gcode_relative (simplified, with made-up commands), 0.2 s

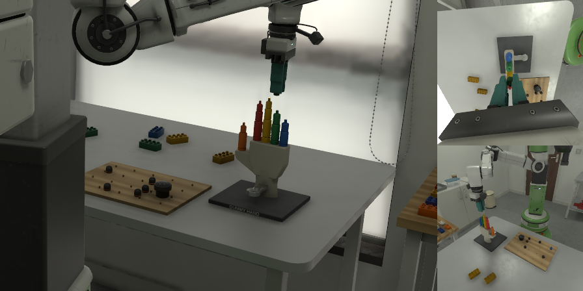R 822 -282 293, 0 0 -100, -98 21 0, 14. Base. Camera -857 -365 651, 95 12 -29, 15 -99 6

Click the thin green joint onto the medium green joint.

G91 G1 X0.5 Y-4.1 Z-3.6 A0.0 B0.0 C0.0 S0.0
